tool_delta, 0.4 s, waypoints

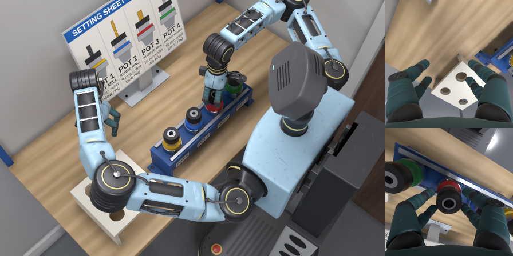R 76 1123 804, 0 100 -1, -29 -1 -96, 48, tips 19 -32 131, 19 32 131, -19 32 131, -19 -32 131. L -272 1098 668, 0 100 0, 100 0 -7, 70, tips 19 43 131, 19 -43 131, -19 -43 131, -19 43 131. Base. Camera 1301, 0 86 52, 100 0 0

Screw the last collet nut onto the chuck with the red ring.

R500501501501500380499t500500500i500500500m500501500r500500500 L500500500500500500499i500500500m500499500r500500500 B500500500
